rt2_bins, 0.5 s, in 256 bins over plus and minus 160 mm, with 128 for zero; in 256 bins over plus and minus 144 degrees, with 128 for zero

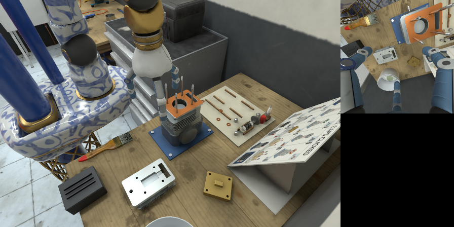R 154 -352 295, 1 0 -100, 65 -76 1, 120, tips 0 -68 147, 59 34 147, -59 34 147. Base. Camera -11 -678 622, 36 58 -73, 82 -57 -4

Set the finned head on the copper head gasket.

0 72 100 86 128 128 94 40 128 128 128 128 128 128 128 128 128 128 128 128
